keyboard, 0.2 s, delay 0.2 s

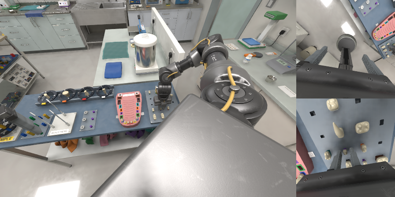R 94 676 446, 0 100 0, 99 0 15, 26. L -310 254 63, 0 100 0, 69 0 73, 110. Base. Head -47 52. Camera 717, 0 78 62, 100 0 0

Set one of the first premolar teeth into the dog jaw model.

R> f1 e1
